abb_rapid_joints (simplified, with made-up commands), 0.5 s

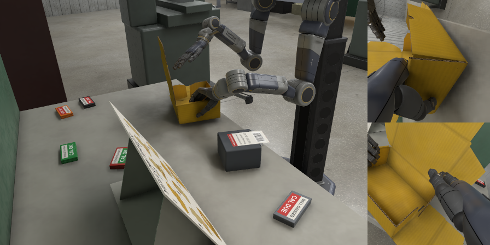R joints 17 13 -17 118 27 -87 -2, 457 -109 927, 5 30 -95, 95 29 14, 30, tips 56 104 74, 27 143 97, 4 153 102, -18 145 98, -40 123 85. L joints 27 21 -15 86 56 -85 -113, 535 167 847, 59 -14 -80, 11 99 -9, 9, tips 13 -37 123, 21 -61 125, 4 -62 124, -13 -62 121, -28 -63 109. Torso joints 574. Base. Camera 837 1224 1380, -20 -87 -46, -97 25 -6
T_ROB_R: MoveAbsJ [17.2,12.7,-17.3,117.8,27.3,-87.0,-2.0], v10, fine, tool0;
T_ROB_R: g_MoveTo 29.5;
T_ROB_R: Set_thumb [55.5,103.7,74.3];
T_ROB_R: Set_index [26.8,143.3,97.1];
T_ROB_R: Set_middle [3.9,153.2,102.2];
T_ROB_R: Set_ring [-17.7,144.8,97.9];
T_ROB_R: Set_little [-40.0,122.8,85.2];
T_ROB_L: MoveAbsJ [26.6,21.2,-15.0,86.0,56.2,-85.2,-113.2], v10, fine, tool0;
T_ROB_L: g_MoveTo 9.5;
T_ROB_L: Set_thumb [13.3,-36.8,122.9];
T_ROB_L: Set_index [21.0,-60.9,124.7];
T_ROB_L: Set_middle [3.9,-61.7,124.2];
T_ROB_L: Set_ring [-12.8,-62.4,121.1];
T_ROB_L: Set_little [-28.0,-62.6,109.5];
Set_torso [574.4];
Set_base [0.0,0.0,0.0];

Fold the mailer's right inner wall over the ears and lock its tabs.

T_ROB_R: MoveAbsJ [17.3,12.5,-17.3,117.9,27.2,-86.9,-2.2], v10, fine, tool0;
T_ROB_R: g_MoveTo 29.4;
T_ROB_R: Set_thumb [55.5,103.7,74.2];
T_ROB_R: Set_index [26.8,143.2,97.1];
T_ROB_R: Set_middle [4.0,152.3,102.6];
T_ROB_R: Set_ring [-17.7,144.9,97.8];
T_ROB_R: Set_little [-40.1,122.8,85.2];
T_ROB_L: MoveAbsJ [23.0,34.8,-16.1,83.9,55.6,-101.3,-89.4], v150, fine, tool0;
T_ROB_L: g_MoveTo 31.2;
T_ROB_L: Set_thumb [15.1,-21.9,124.3];
T_ROB_L: Set_index [21.0,-71.5,125.5];
T_ROB_L: Set_middle [3.9,-71.6,125.0];
T_ROB_L: Set_ring [-12.8,-72.3,121.1];
T_ROB_L: Set_little [-27.3,-74.7,109.5];
Set_base [-0.1,0.1,0.0];
